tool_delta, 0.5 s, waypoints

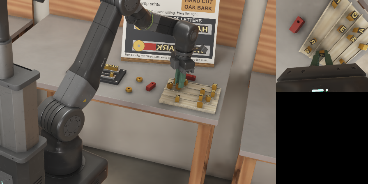R 233 914 1605, 0 100 0, 44 0 -90, 17. Camera 1800, 4 52 86, 100 -7 0

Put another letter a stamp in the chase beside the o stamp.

R488491465500500484494
